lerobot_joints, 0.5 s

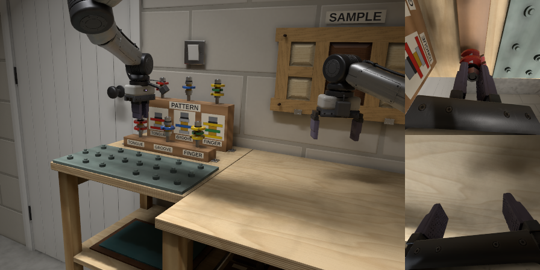R joints -13 8 -32 122 0 -106 32, 250 -99 129, 0 0 -100, 0 -100 0, 94. L joints 35 56 -58 73 67 -67 -110, 479 490 117, 0 0 -100, -84 54 0, 18. Torso joints 774. Base. Camera -631 189 325, 97 7 -24, 8 -100 3
{"right_j1.pos": -13.5, "right_j2.pos": 8.3, "right_j3.pos": -31.5, "right_j4.pos": 121.6, "right_j5.pos": -0.2, "right_j6.pos": -105.8, "right_j7.pos": 32.5, "right_grip.pos": 100, "left_j1.pos": 34.6, "left_j2.pos": 55.7, "left_j3.pos": -57.6, "left_j4.pos": 72.7, "left_j5.pos": 66.8, "left_j6.pos": -66.6, "left_j7.pos": -109.9, "left_grip.pos": 19, "t1.pos": 774.4, "forward.pos": 0.0, "left.pos": 0.0, "turn_left.pos": 0.0}

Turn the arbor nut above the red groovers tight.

{"right_j1.pos": -13.5, "right_j2.pos": 8.3, "right_j3.pos": -31.5, "right_j4.pos": 121.6, "right_j5.pos": -0.2, "right_j6.pos": -105.8, "right_j7.pos": 32.5, "right_grip.pos": 100, "left_j1.pos": 36.0, "left_j2.pos": 56.2, "left_j3.pos": -60.0, "left_j4.pos": 72.5, "left_j5.pos": 68.1, "left_j6.pos": -65.7, "left_j7.pos": -138.0, "left_grip.pos": 35, "t1.pos": 774.3, "forward.pos": 0.0, "left.pos": 0.0, "turn_left.pos": 0.0}
